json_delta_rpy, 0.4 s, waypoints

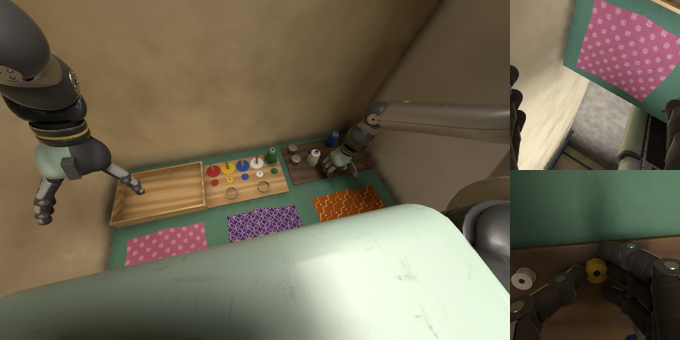R 416 -429 837, 1 1 -100, -1 100 1, 16, tips 0 -16 144, 23 12 145, 0 18 147, -23 12 145. L 314 287 1148, -31 29 -91, 25 -89 -37, 126, tips 0 76 145, 23 -74 147, 0 -74 147, -23 -74 147. Base. Head -12 60. Camera 118 -15 1492, 49 -10 -87, -21 -98 0

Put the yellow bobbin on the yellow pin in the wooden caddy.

{"right": {"position": {"x": -1.7, "y": 21.8, "z": 34.2}, "rotation": {"roll": -0.4, "pitch": 0.2, "yaw": -0.3}, "grip": 0.01, "thumb": {"thumb_x": 0.0, "thumb_y": 5.4, "thumb_z": -1.9}, "index": {"index_x": 0.0, "index_y": 0.4, "index_z": -0.5}, "middle": {"middle_x": 0.0, "middle_y": -7.1, "middle_z": -2.2}, "ring": {"ring_x": 0.0, "ring_y": -0.4, "ring_z": -0.1}}, "left": {"position": {"x": -0.3, "y": 0.2, "z": -0.1}}}
